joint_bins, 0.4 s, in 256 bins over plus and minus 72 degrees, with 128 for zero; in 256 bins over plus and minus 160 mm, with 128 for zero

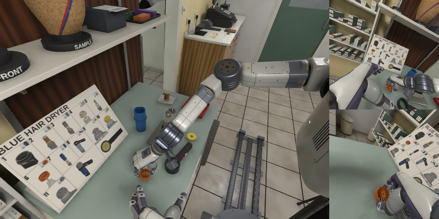R joints 79 -2 -114 66 58 -36 53, 582 152 31, -1 0 -100, 76 64 -1, 24, tips 15 19 124, 14 72 125, 6 45 63, -10 43 56, -22 42 51. L joints -13 27 28 131 68 -65 44, 449 276 233, 30 -82 -49, -94 -34 0, 96, tips 15 12 123, 21 -106 124, 4 -106 125, -13 -107 122, -28 -104 102. Torso joints 800. Base. Camera 364 458 688, 32 -70 -64, -90 -44 3

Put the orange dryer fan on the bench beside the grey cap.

122 127 132 123 125 127 124 24 128 128 128 128 128 128 128 128 128 128 128 128 128 128 128 128 128 128 127 129 128 128 255 128 128 128 128 128 128 128 128 128 128 128 128 128 128 128 128 128 128 128
